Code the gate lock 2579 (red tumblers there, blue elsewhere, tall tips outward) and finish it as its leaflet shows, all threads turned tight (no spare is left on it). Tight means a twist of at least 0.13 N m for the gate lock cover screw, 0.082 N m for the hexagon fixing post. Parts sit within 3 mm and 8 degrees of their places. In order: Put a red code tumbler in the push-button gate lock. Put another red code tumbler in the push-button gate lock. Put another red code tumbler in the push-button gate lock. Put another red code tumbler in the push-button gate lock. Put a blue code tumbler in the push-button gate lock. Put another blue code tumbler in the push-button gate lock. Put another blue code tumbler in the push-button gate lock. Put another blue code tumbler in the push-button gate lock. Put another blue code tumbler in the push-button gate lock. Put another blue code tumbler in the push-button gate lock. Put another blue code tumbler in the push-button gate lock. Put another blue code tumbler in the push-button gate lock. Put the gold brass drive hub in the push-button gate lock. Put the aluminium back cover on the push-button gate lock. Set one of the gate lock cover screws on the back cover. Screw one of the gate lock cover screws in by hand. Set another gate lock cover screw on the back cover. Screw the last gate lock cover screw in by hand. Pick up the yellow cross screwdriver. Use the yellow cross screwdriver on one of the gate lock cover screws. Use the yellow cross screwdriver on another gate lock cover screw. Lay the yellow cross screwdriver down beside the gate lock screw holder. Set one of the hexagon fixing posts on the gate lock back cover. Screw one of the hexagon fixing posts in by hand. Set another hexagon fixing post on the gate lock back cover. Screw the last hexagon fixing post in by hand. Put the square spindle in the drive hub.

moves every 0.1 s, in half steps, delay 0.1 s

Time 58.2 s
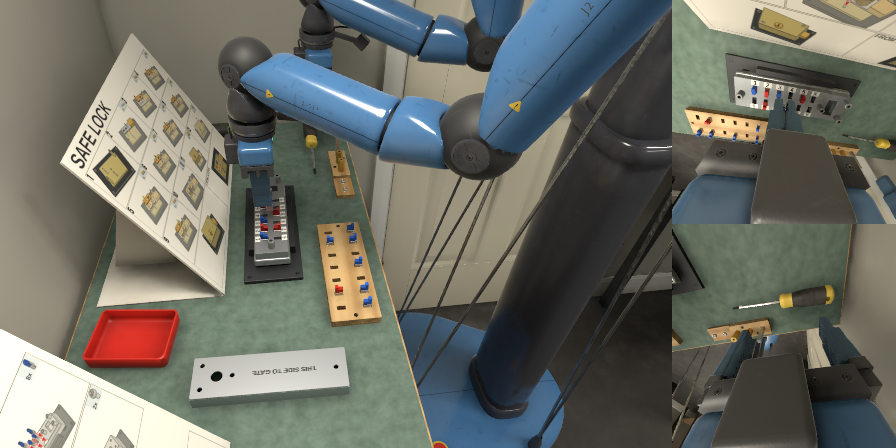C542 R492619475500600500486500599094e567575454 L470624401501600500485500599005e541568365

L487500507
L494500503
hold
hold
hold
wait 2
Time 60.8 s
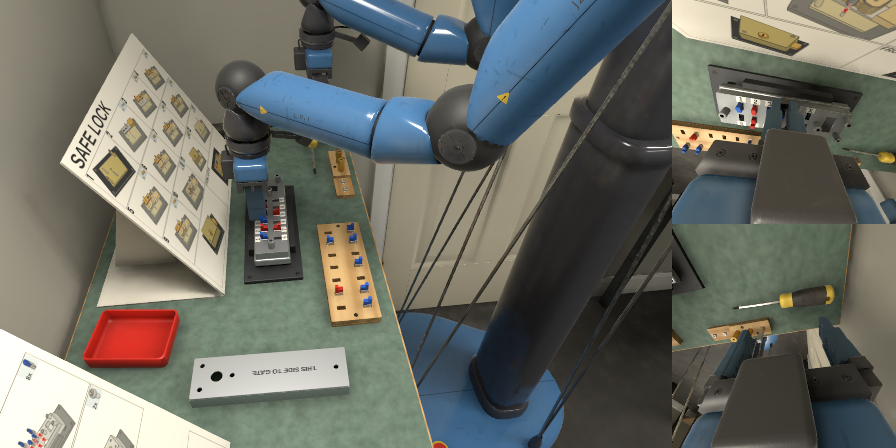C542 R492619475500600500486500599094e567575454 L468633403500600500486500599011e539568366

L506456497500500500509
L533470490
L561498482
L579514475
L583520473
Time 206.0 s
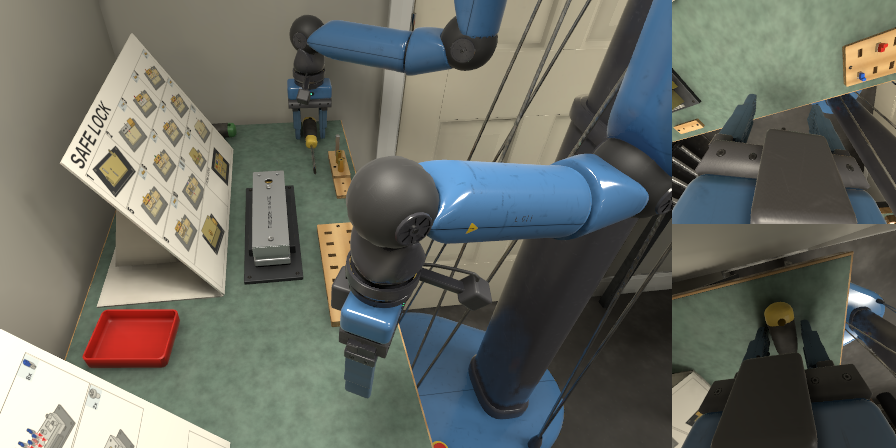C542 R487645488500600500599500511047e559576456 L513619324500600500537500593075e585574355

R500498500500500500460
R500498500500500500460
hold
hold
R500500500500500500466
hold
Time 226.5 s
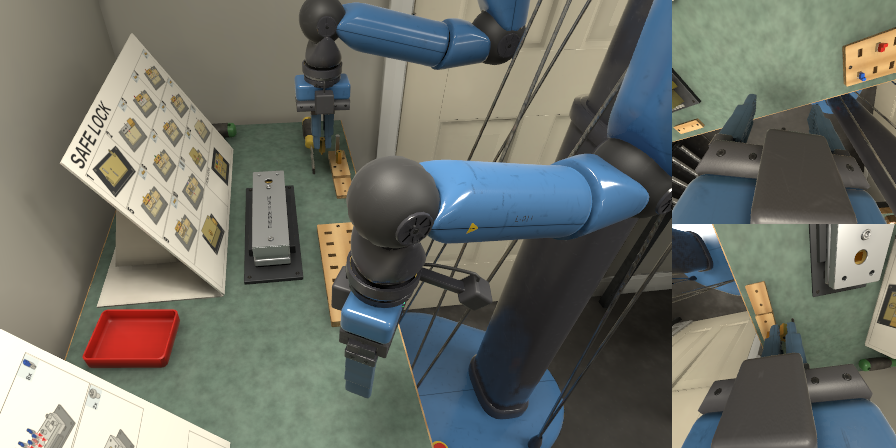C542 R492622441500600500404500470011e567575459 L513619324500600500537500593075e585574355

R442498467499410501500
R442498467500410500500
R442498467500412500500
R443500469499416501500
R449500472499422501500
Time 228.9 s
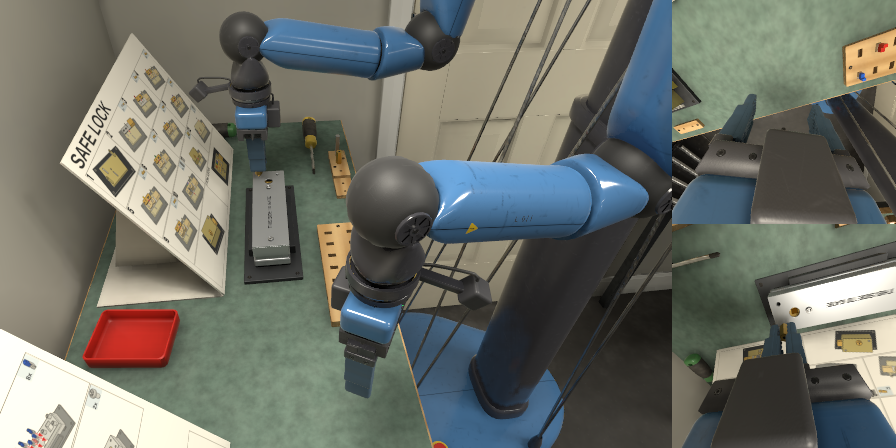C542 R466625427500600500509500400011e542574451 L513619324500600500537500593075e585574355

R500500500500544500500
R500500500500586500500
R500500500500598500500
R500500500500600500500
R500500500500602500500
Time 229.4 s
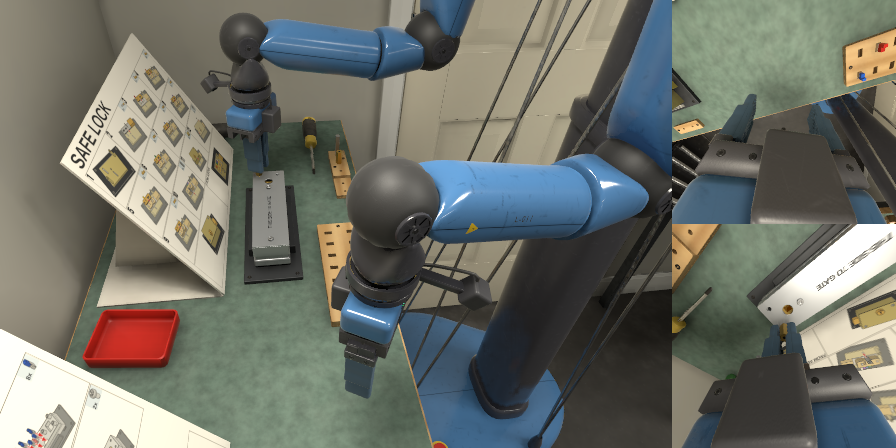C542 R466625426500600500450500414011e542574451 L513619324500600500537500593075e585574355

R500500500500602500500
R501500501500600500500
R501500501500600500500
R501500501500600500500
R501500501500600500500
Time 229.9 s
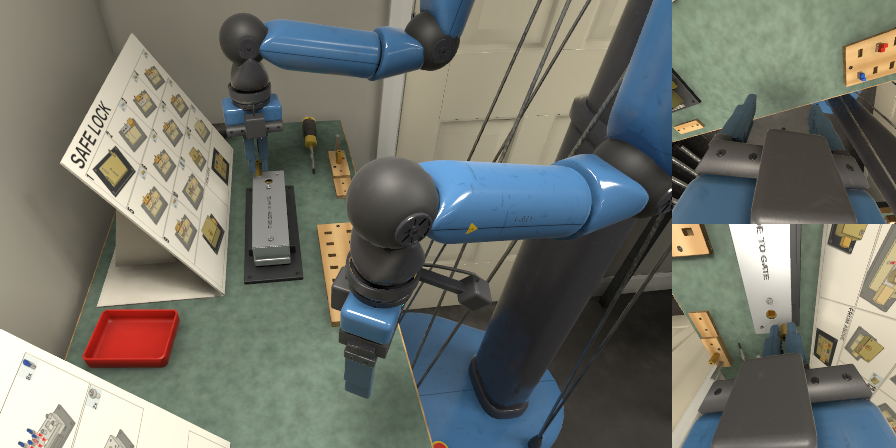C542 R466625426500600500400500494011e542574451 L512619324500600500537500593075e585574355

R501500501499600499500
R503500500499600499500
R503500500500602500500
R503500500500602500500
R503500500500600500500
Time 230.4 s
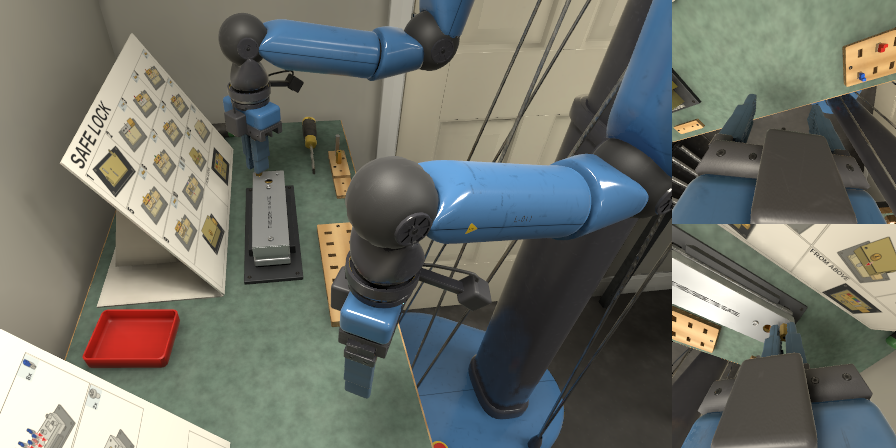C542 R466625426500600500439500579011e542574451 L512619324500600500537500593075e585574355

R503500500500600500500
R503500500500600500500
R503500500500600500500
R503500500500600500500
R503500500500600500500
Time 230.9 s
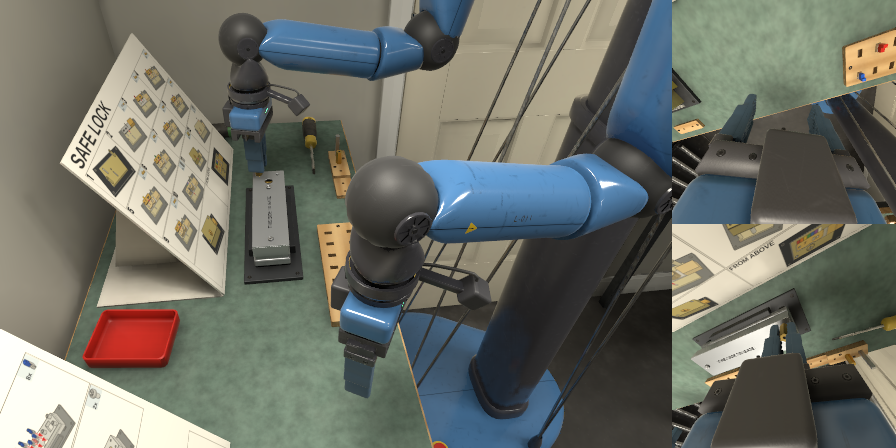C542 R466625427500600500531500595011e542574451 L512619324500600500537500593075e585574355

R503500500500602500500
R503500500500602500500
R503500500500600500500
R501500499500600500500
R501500499500600500500
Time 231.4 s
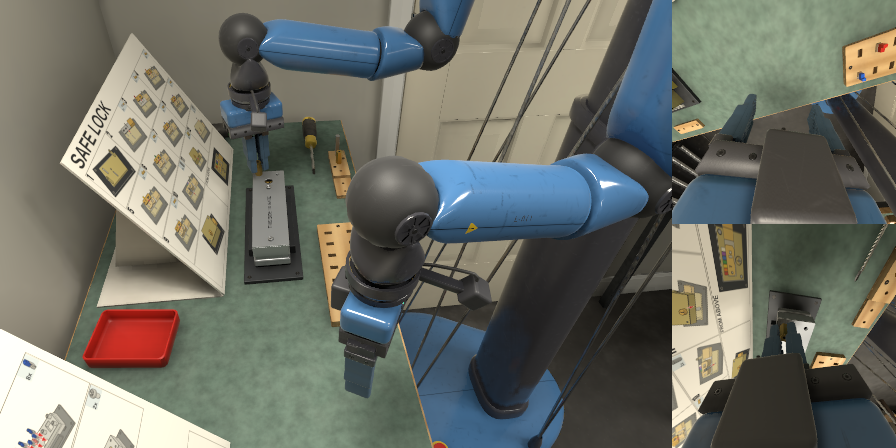C542 R466625427500600500596500528011e541574451 L513619324500600500537500593075e585574355

R501500499500600500500
R501500499500600500500
R501500499500602500500
R501500499500602500500
R501500499500594500500
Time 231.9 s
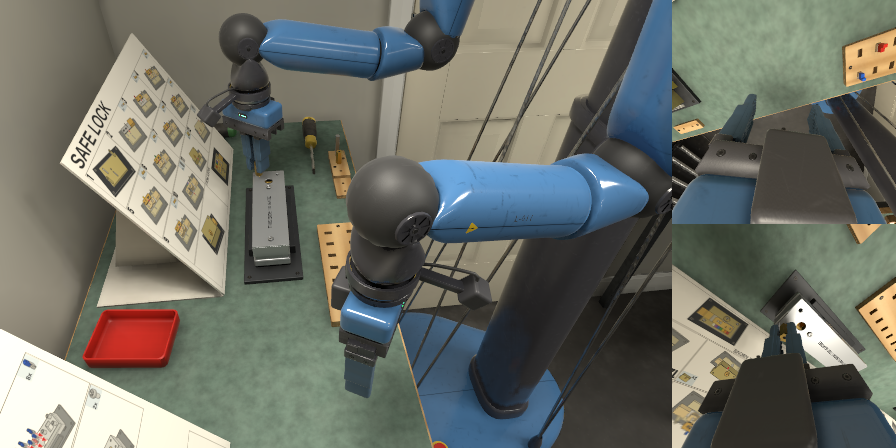C542 R466625427500600500577500436011e542574451 L513619324500600500537500593075e585574355

R501500499500556500500
R501500499500518500500
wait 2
R501500499500500500510
R501500499500500500507
hold
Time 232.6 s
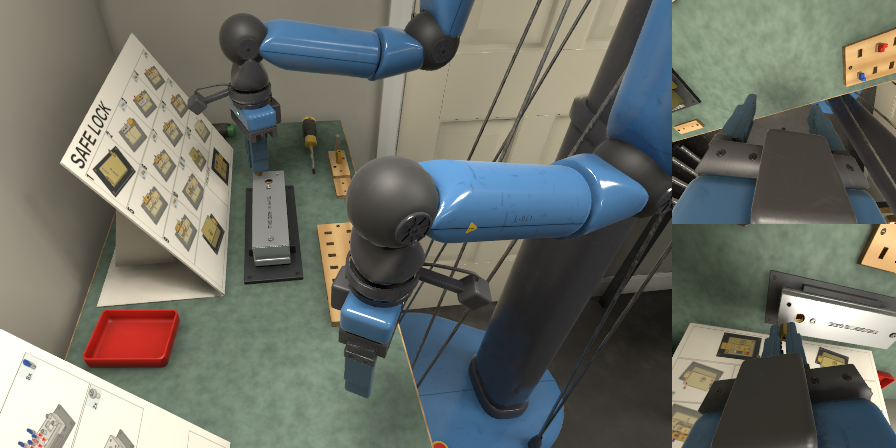C542 R466625427500600500549500413011e542574451 L513619324500600500537500593075e585574355

hold
hold
hold
R499498501500476500500
R499498501500434500500
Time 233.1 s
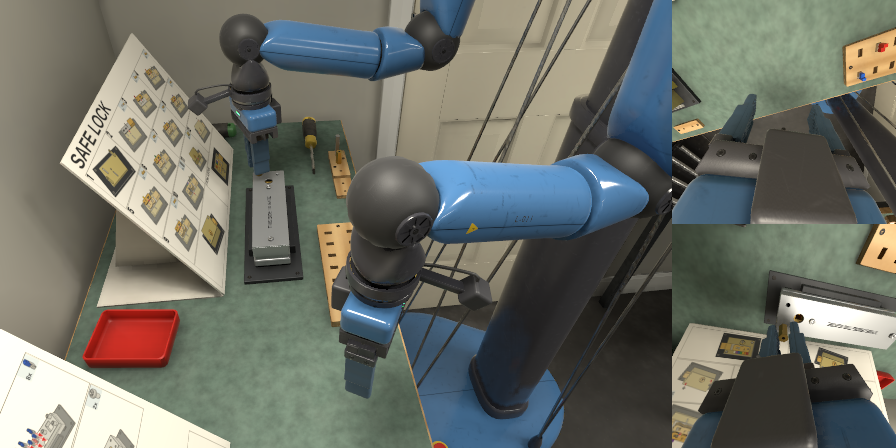C542 R466625426500600500552500415018e542574451 L513619324500600500537500593075e585574355

R500500500500406500500
R500500500500398500500
R500500500500398500500
R500500500500400500500
R500500500500400500500
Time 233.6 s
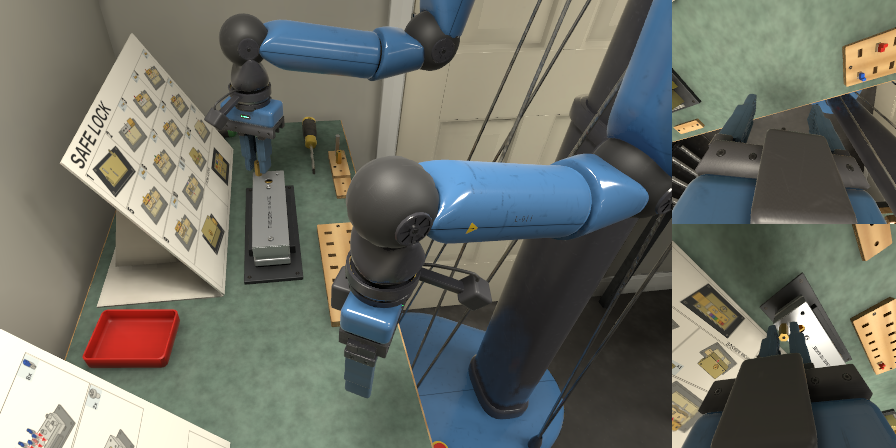C542 R466625426500600500599500488018e542574451 L513619324500600500537500593075e585574355

R500500500499398499500
R500498500499398499500
R500498500500398500500
R500500500500398500500
R500500500500400500500
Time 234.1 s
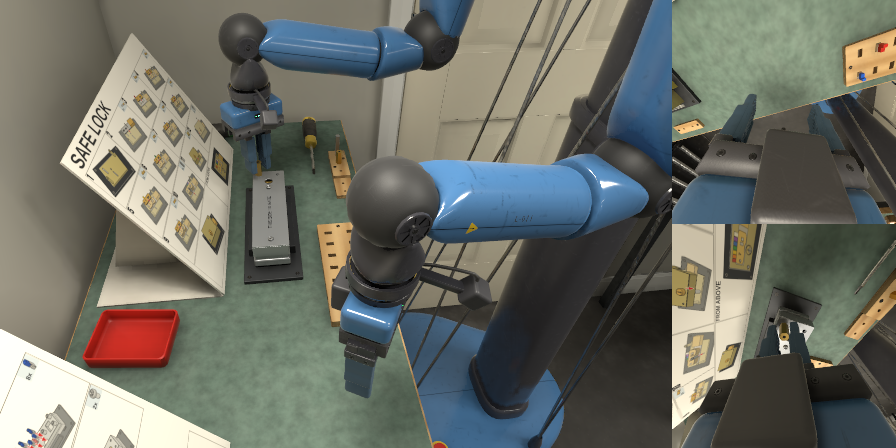C542 R466625426500600500565500576018e541574451 L513619324500600500537500593075e585574355

R500500500500400500500
R501500501500398500500
R501500501500398500500
R500498500500398500500
R500498500500398500500
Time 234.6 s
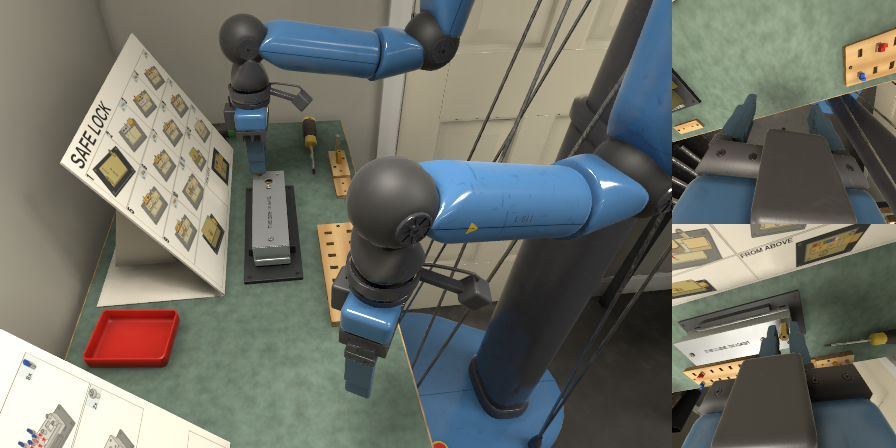C542 R466625427500600500473500596018e542574451 L513619324500600500537500593075e585574355

R500500500500400500500
R500500500500400500500
R500500500500398500500
R500498500500398500500
R500500500500398500500
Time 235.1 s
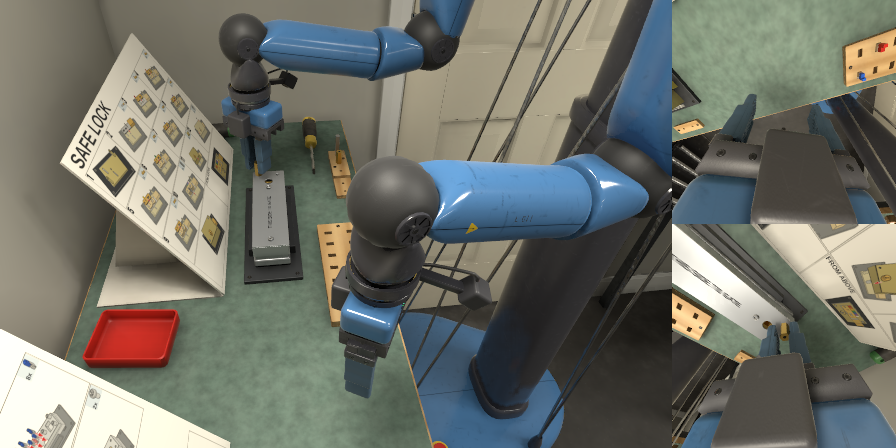C542 R466625427500600500405500531018e541574451 L513619324500600500537500593075e585574355

R500500500499398501500
R501500499500400500500
R500498500500400500500
R500498500500398500500
R500500500500414500500
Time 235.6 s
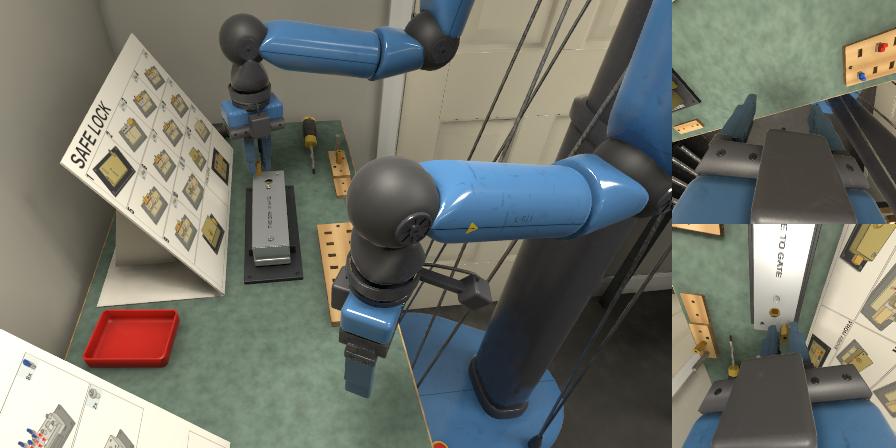C542 R466625426500600500421500438018e541574451 L513619324500600500537500593075e585574355

R500500500500444500500
R499498501500470500500
hold
hold
hold
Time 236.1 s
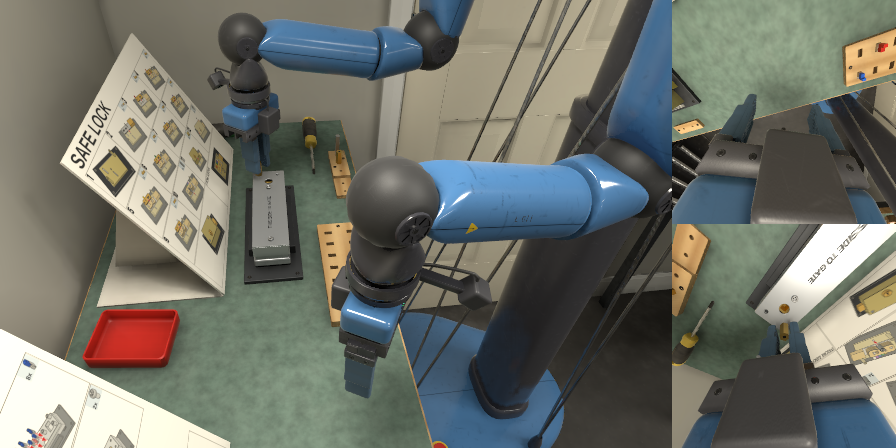C542 R466625427500600500450500413018e541574451 L513619324500600500537500593075e585574355

R500500500500500500482
hold
hold
hold
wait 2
R500498500499524501500
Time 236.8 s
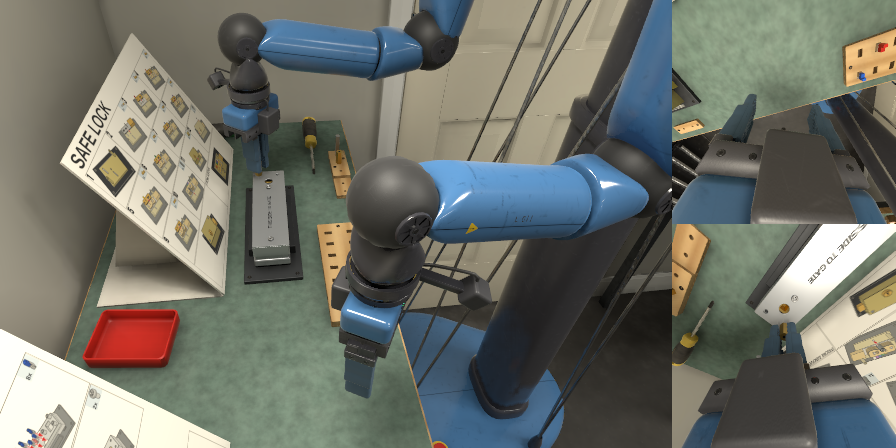C542 R466625427500600500450500413011e541574451 L513619324500600500537500593075e585574355

R500498500500566500500
R500498500500594500500
R500498500500604500500
R500498500500604500500
R500498500500604500500
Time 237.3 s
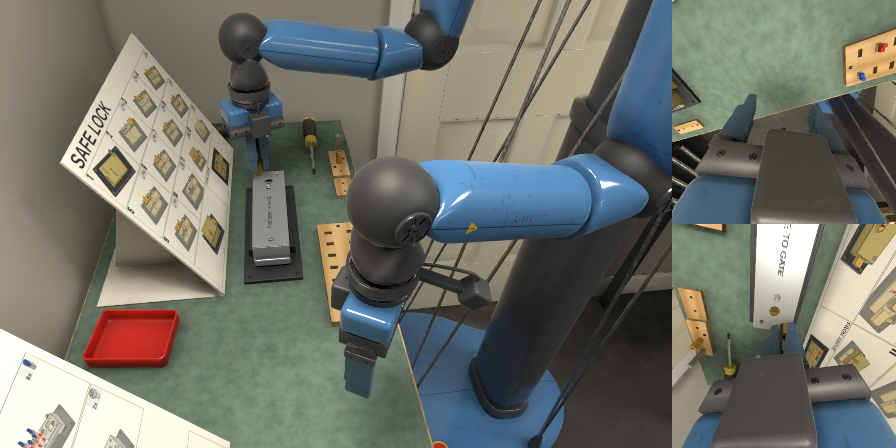C542 R466625427500600500405500470011e541574451 L513619324500600500537500593075e585574355

R500498500500604500500
R500498500500604500500
R500498500500604500500
R500498500500604500500
R500498500500604500500
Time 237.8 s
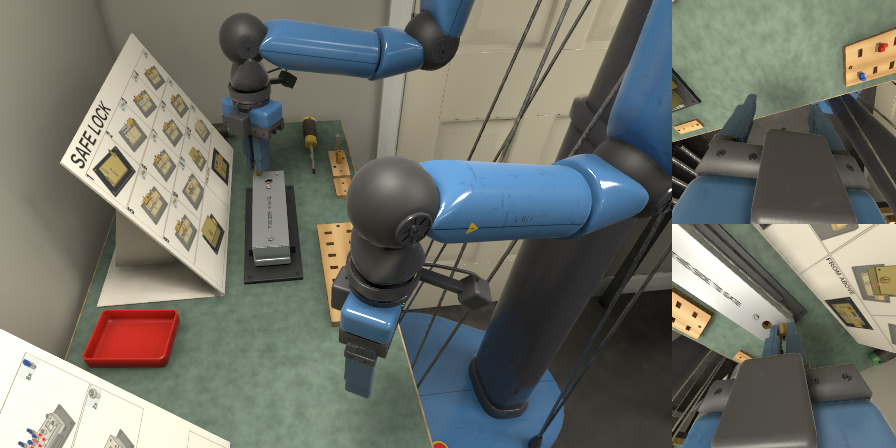C542 R466625427500600500423500564011e542574451 L513619324500600500537500593075e585574355

R500498500500604500500
R500498500500604500500
R500498500500604500500
R500498500500604500500
R500498500500604500500
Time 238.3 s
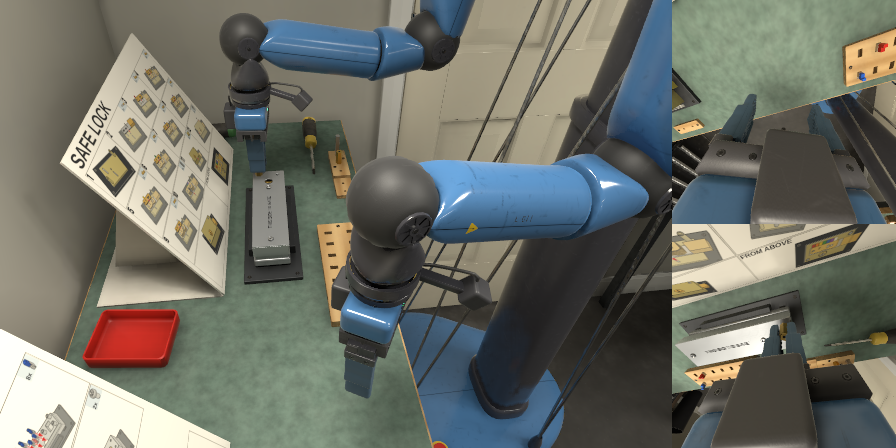C542 R466625427500600500514500599011e542574451 L513619324500600500537500593075e585574355

R500498500500604500500
R500498500500604500500
R500498500500604500500
R500498500500604500500
R500498500500604500500
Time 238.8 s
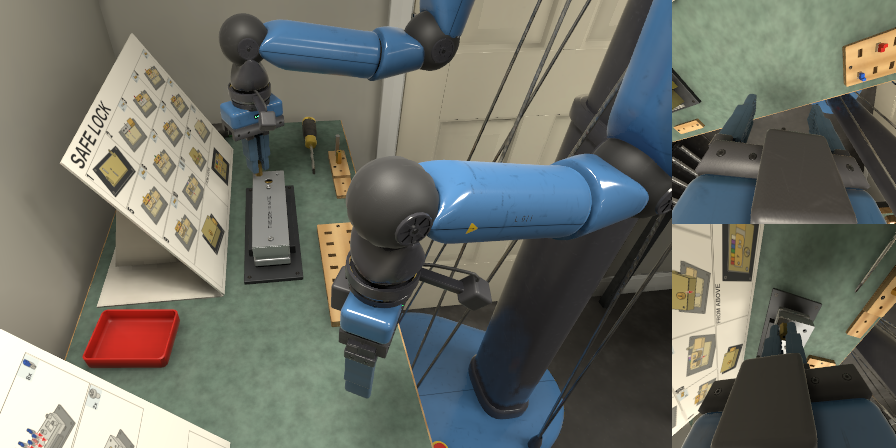C542 R466625426500600500591500541011e542574451 L513619324500600500537500593075e585574355

R500498500500604500500
R500498500500604500500
R500498500500604500500
R500498500500604500500
R500498500500604500500
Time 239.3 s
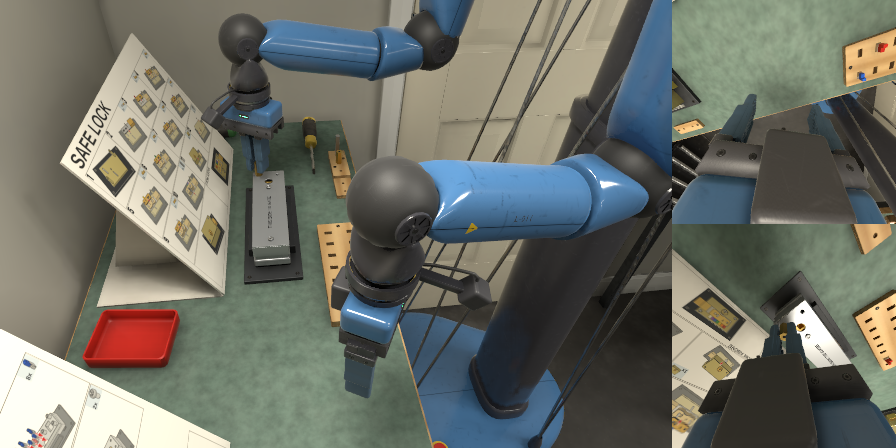C542 R466625426500600500584500445011e541574451 L513619324500600500537500593075e585574355

R500498500500580500500
R500498500500536500500
R500498500500508500500
hold
hold
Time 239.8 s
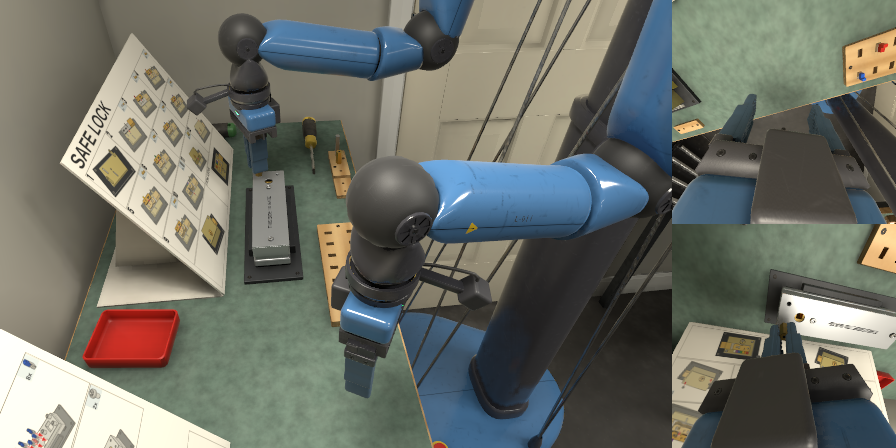C542 R466625426500600500550500413011e541574451 L513619324500600500537500593075e585574355

hold
hold
R500496500
hold
hold
R500496500500500500510
R500496500500500500507
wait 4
R503500500500476500500
R503500500500436500500
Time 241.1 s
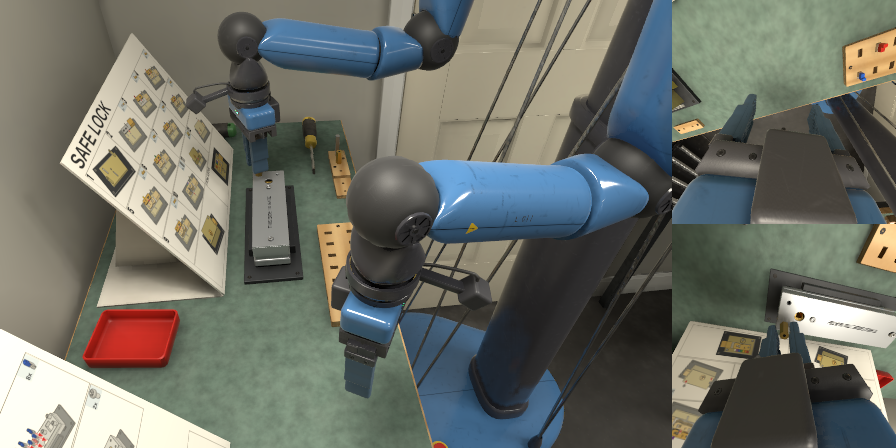C542 R466625426500600500552500415018e541574451 L513619324500600500537500593075e585574355

R500500500500408500500
R500500500500400500500
R500500500500398500500
R500500500500398500500
R500500500500398500500
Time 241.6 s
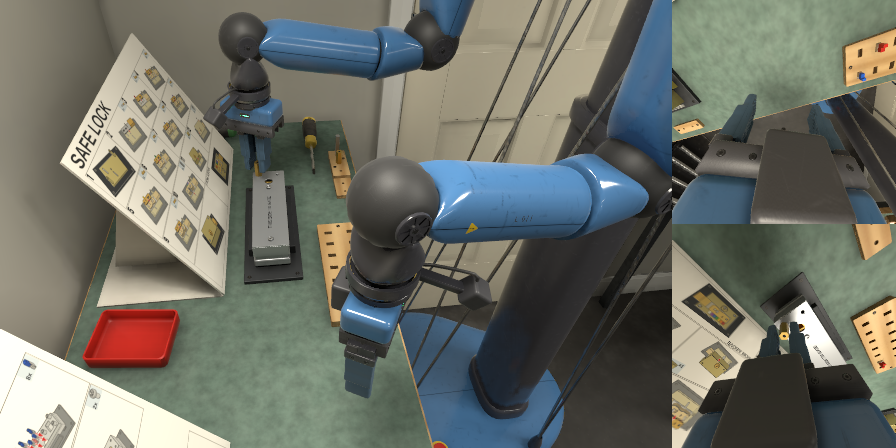C542 R466625426500600500599500487018e541574451 L513619324500600500537500593075e585574355

R501500501500398500500
R501498501500398500500
R500498500500400500500
R500500500500400500500
R500500500500398500500
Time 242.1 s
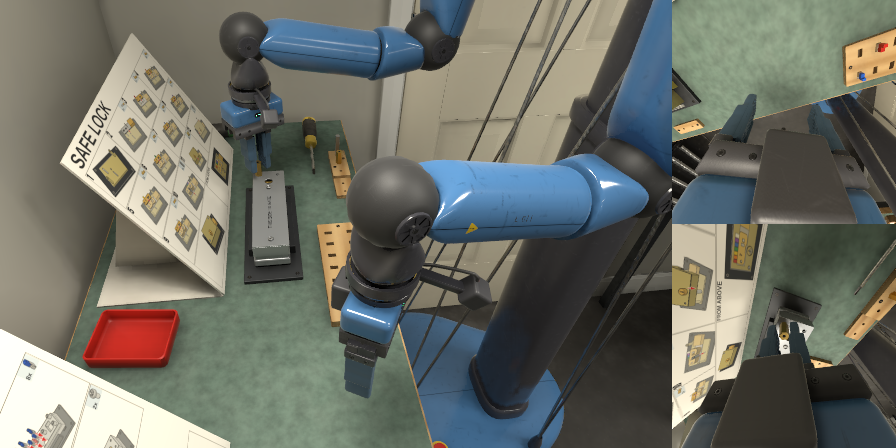C542 R466625427500600500566500575018e542574451 L513619324500600500537500593075e585574355

R500500500500398500500
R500500500500398500500
R500500500500398500500
R500498500500400500500
R500498500500400500500
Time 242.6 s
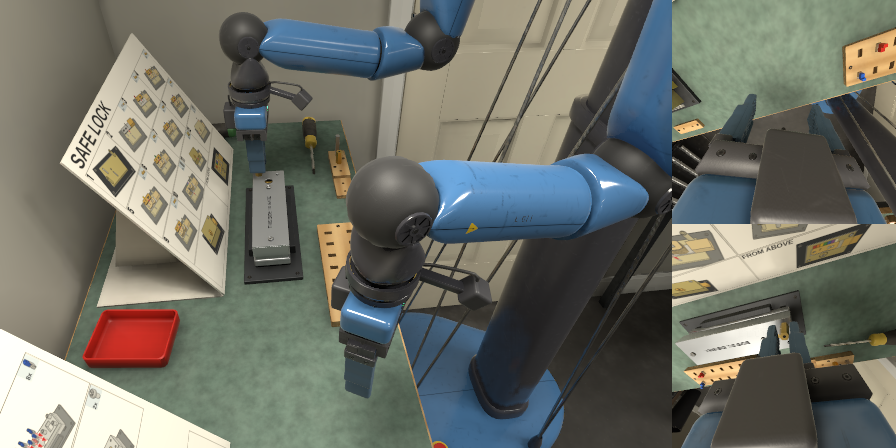C542 R466625426500600499473500596018e542574451 L513619324500600500537500593075e585574355

R500500500500398500500
R500500500500398500500
R500498500501398501500
R500500500501400501500
R501500501500400500500
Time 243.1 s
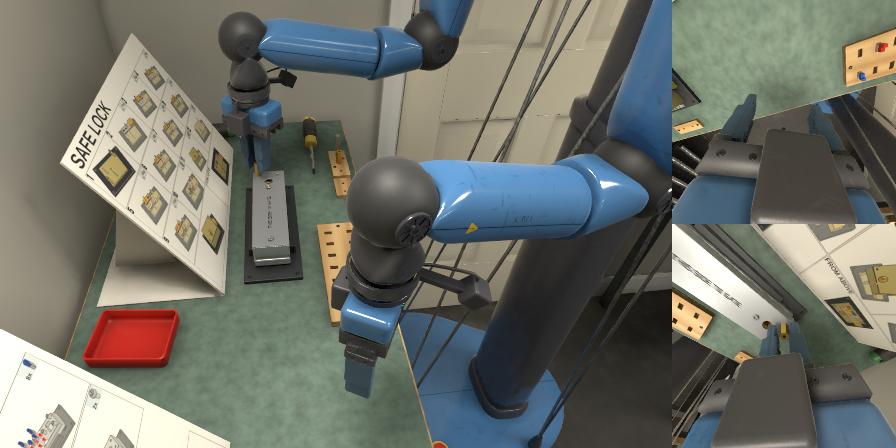C542 R466625426500600500405500531018e541574451 L513619324500600500537500593075e585574355

R500500500500398500500
R500500500500398500500
R500498500500398500500
R500498500500398500500
R500500500500414500500
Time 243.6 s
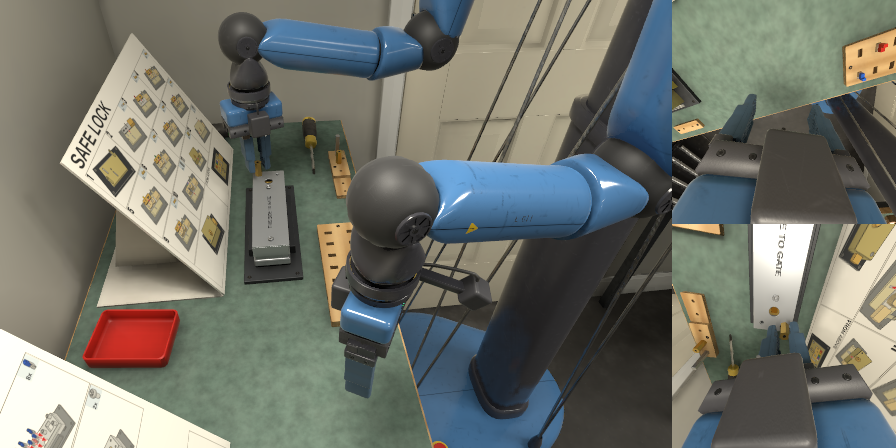C542 R466625427500600500422500438018e541574451 L513619324500600500537500593075e585574355

R501502499500444500500
R500500500499470501500
R501500501
hold
hold
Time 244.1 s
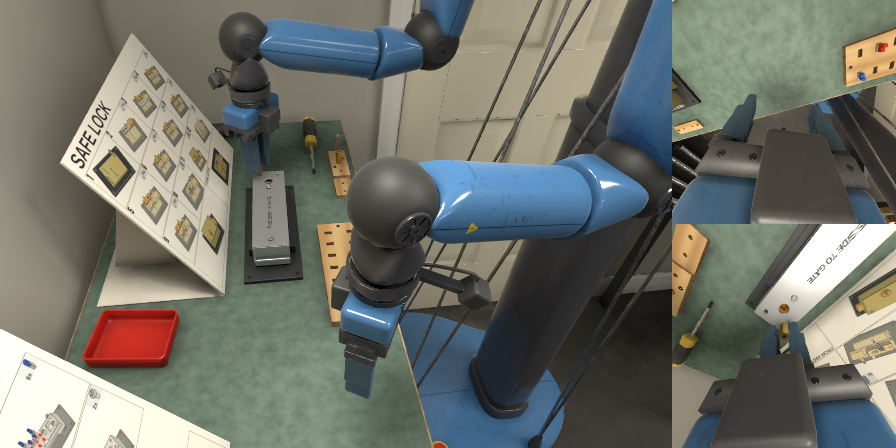C542 R466625427500600499450499413018e542574451 L513619324500600500537500593075e585574355

R500500500500500500482
hold
hold
R500498500
hold
hold
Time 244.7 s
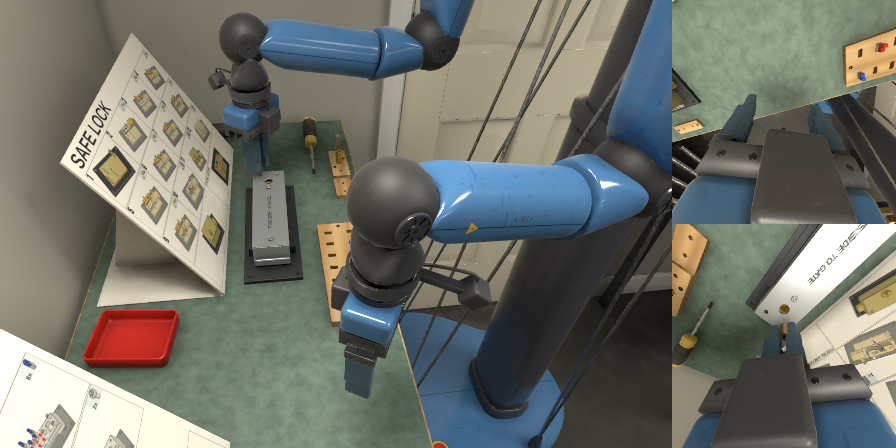C542 R466625426500600499450499413011e542574451 L513619324500600500537500593075e585574355

R500498500500524500500
R500498500501568499500
R500498500501596499500
R500498500500602500500
R500498500500602500500
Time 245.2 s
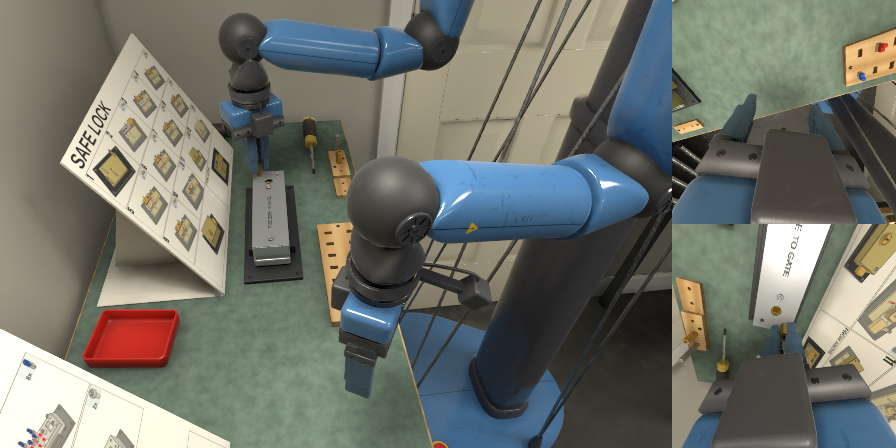C542 R466625426500600500408500460011e542574451 L513619324500600500537500593075e585574355

R500498500500604500500
R500498500500604500500
R500498500500604500500
R500498500500604500500
R500498500500604500500
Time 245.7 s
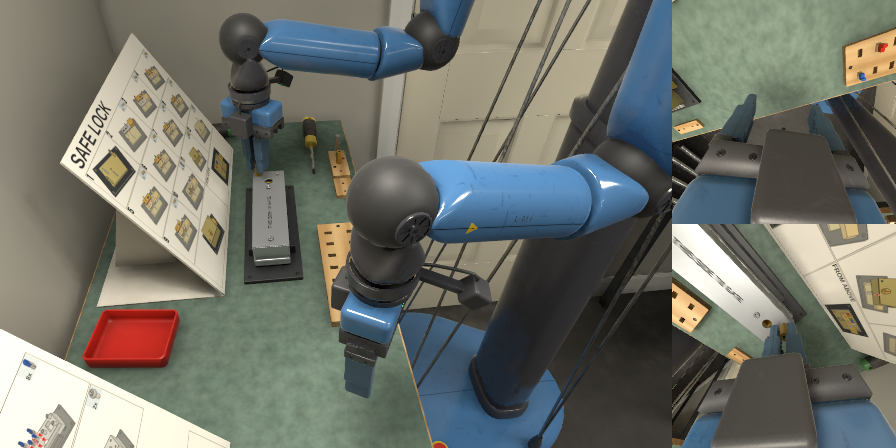C542 R466625426500600500417500557011e542574451 L513619324500600500537500593075e585574355

R500498500500604500500
R500498500500604500500
R500498500500604500500
R500498500499604499500
R500498500499604499500
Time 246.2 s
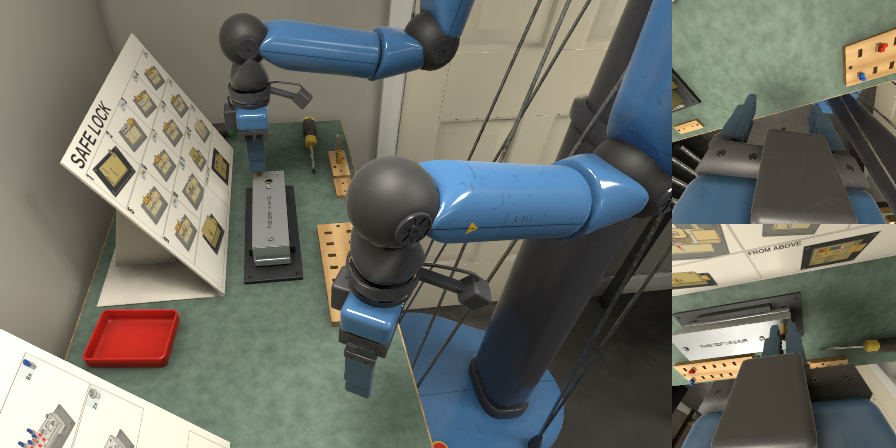C542 R466625427500600500504500600011e542574451 L513619324500600500537500593075e585574355

R500498500500604500500
R500498500500604500500
R500498500500604500500
R500498500500602500500
R500498500500604500500
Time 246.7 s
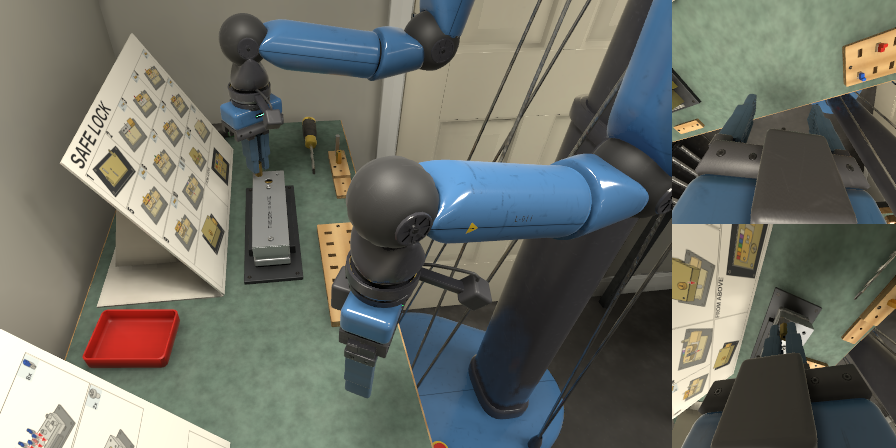C542 R466625427500600500586500551011e542574451 L513619324500600500537500593075e585574355

R500498500500604500500
R500498500500604500500
R500498500500604500500
R500498500500604500500
R500498500500604500500
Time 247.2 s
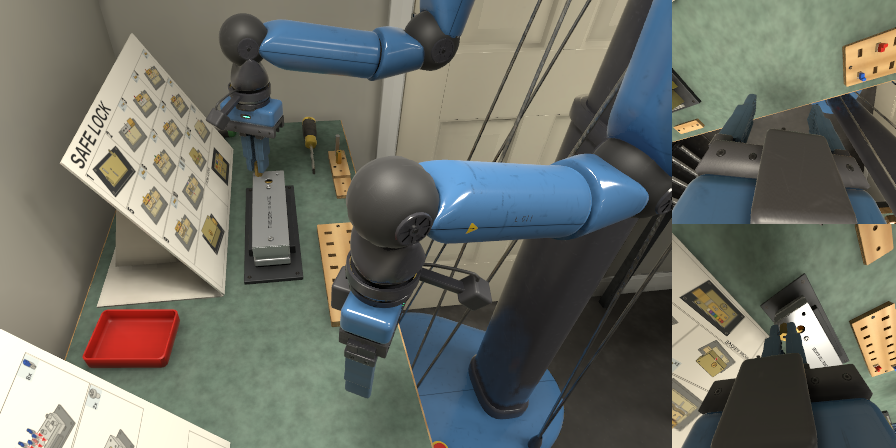C542 R466625427500600500589500454011e542574451 L513619324500600500537500593075e585574355

R500498500500604500500
R500498500500580500500
R500498500500536500500
hold
R500496500500502500500
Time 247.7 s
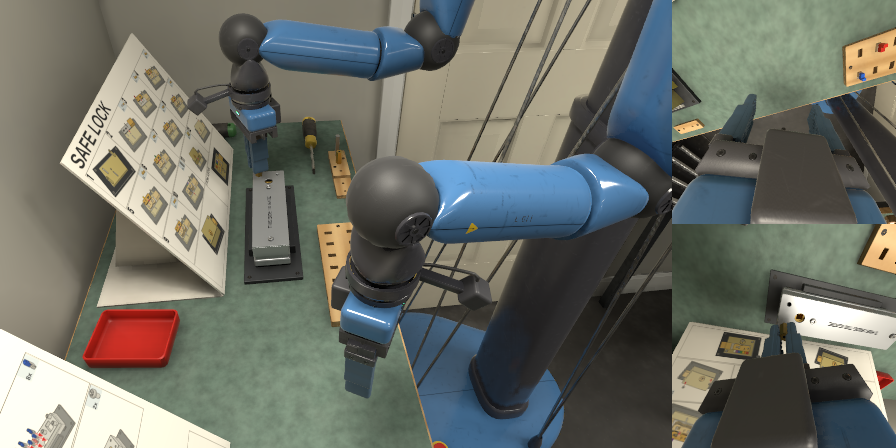C542 R466625427500600500550500414011e542574451 L513619324500600500537500593075e585574355

hold
hold
R500496500500498500510
R500496500500498500507
hold
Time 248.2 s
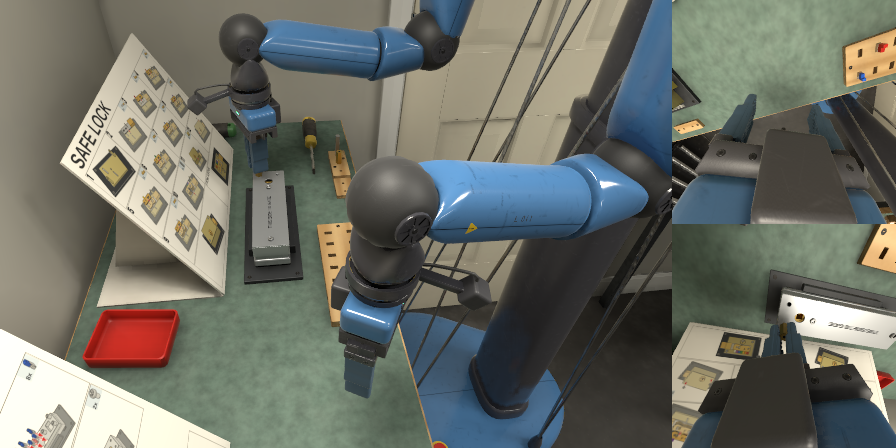C542 R466625427500600500550500414011e542574451 L513619324500600500537500593075e585574355

hold
hold
hold
R500502500500478500500
R500502500500436500500
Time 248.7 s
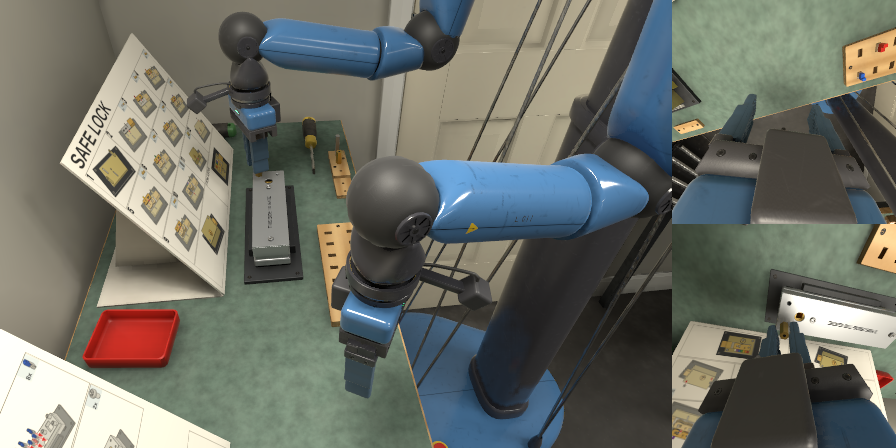C542 R466625427500600500556500417018e541574451 L513619324500600500537500593075e585574355

R501500499500408500500
R503500500500400500500
R501500501500398500500
R500498500500398500500
R500498500500398500500
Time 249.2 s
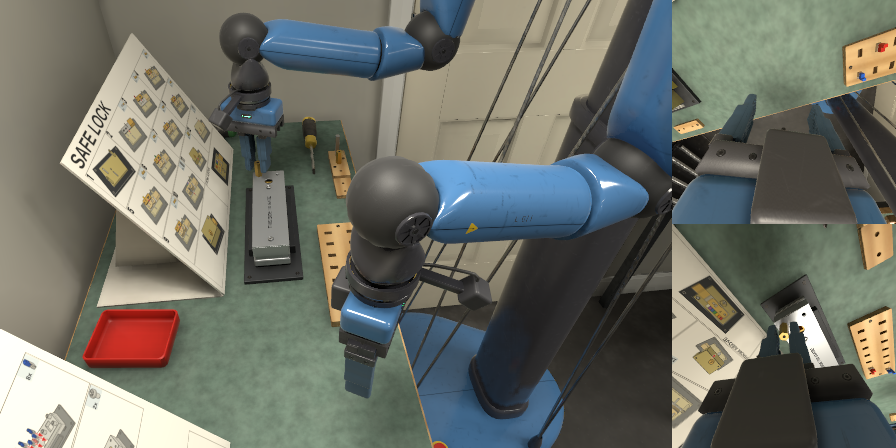C542 R466625426500600500600500497018e542574451 L513619324500600500537500593075e585574355

R500500500500398500500
R500500500500398500500
R500500500500398500500
R500500500500400500500
R500500500500400500500
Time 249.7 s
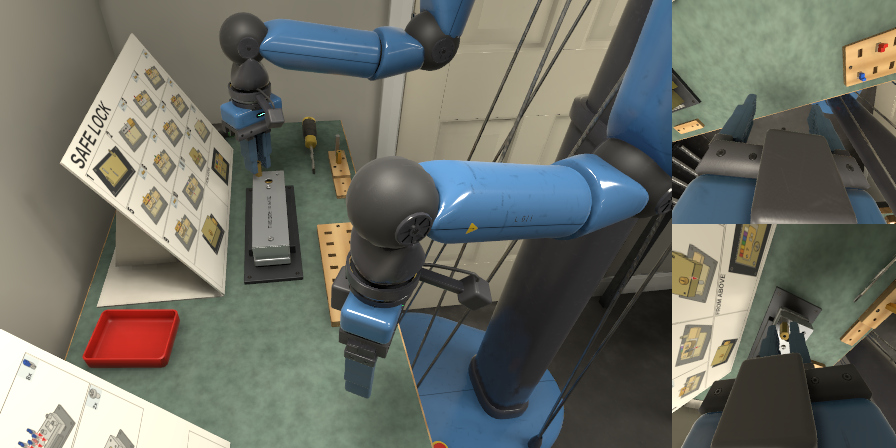C542 R466625426500600500558501582018e542574451 L513619324500600500537500593075e585574355

R500498500500398500500
R500498500500398500500
R500500500500398500500
R501500501500400500500
R500500500501400501500
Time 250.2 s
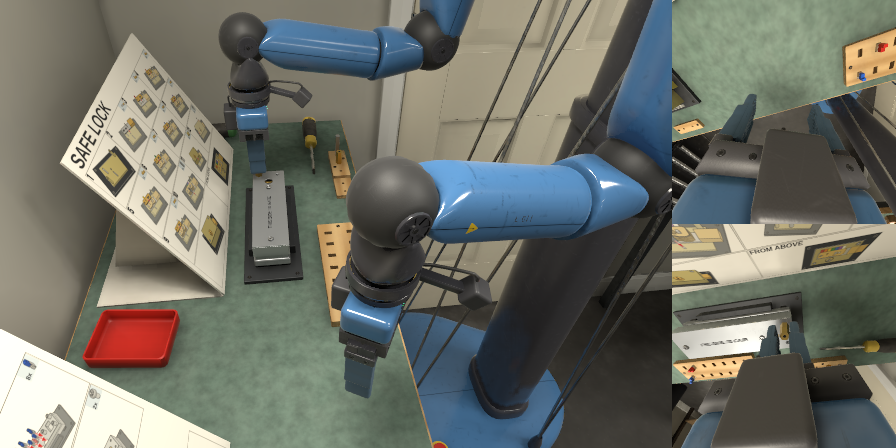C542 R466625426500600499464501593018e542574451 L513619324500600500537500593075e585574355

R500500500501398501500
R500500500500398500500
R500498500500398500500
R500498500500398500500
R500500500500400500500
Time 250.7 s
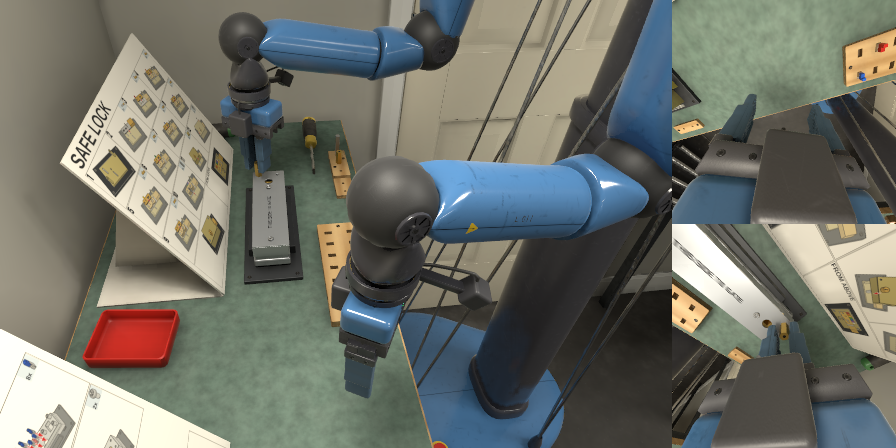C542 R466625426500600500402500521018e541574451 L513619324500600500537500593075e585574355

R500500500500400500500
R501500501500398500500
R501500501500398500500
R500500500501398501500
R500500500501414501500
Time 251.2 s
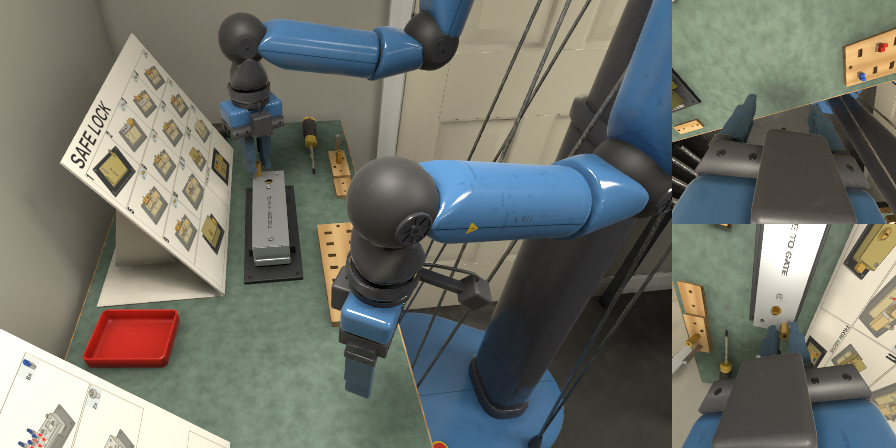C542 R466625427500600500428500431018e541574451 L513619324500600500537500593075e585574355

R501500499500444500500
R500500500499470499500
R500500500
hold
R500500500500500500482
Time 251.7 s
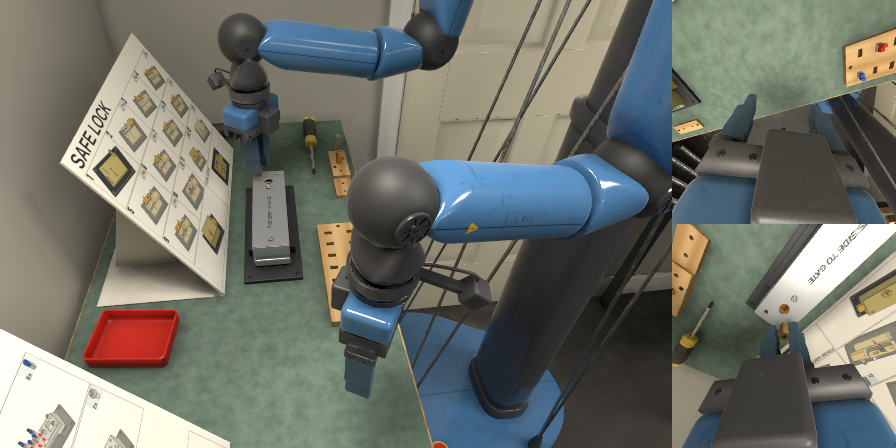C542 R466625426501600500450500413018e541574451 L513619324500600500537500593075e585574355

hold
hold
hold
hold
hold
R500498500499508501500
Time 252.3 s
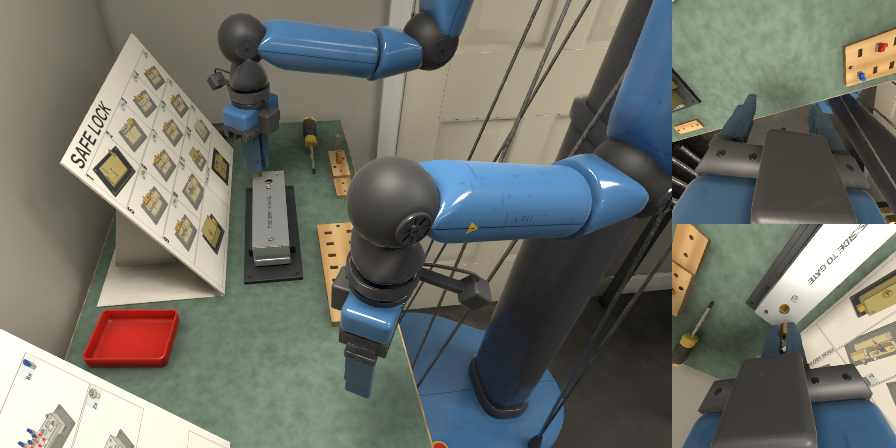C542 R466625427501600500450500413011e541574451 L513619324500600500537500593075e585574355

R500498500501546501500
R500498500500584500500
R500498500500600500500
R500498500500604500500
R500498500500604500500
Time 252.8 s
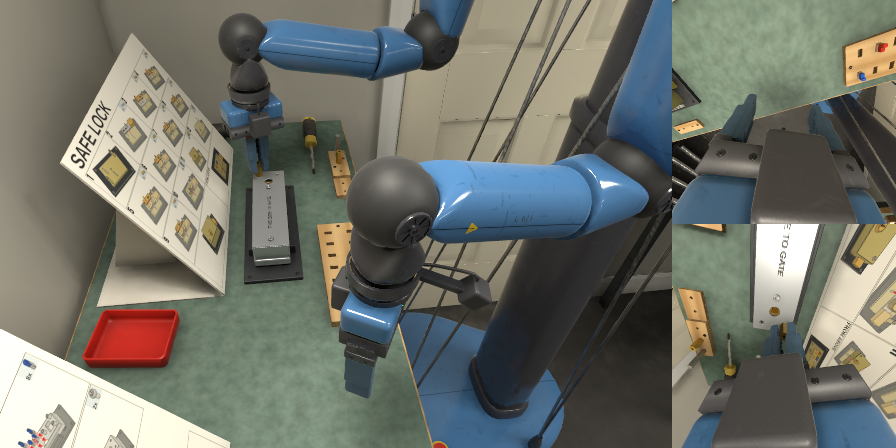C542 R466625427500600500405500470011e541574451 L513619324500600500537500593075e585574355

R500498500500604500500
R500498500500604500500
R500498500500604500500
R500498500500604500500
R500498500500604500500
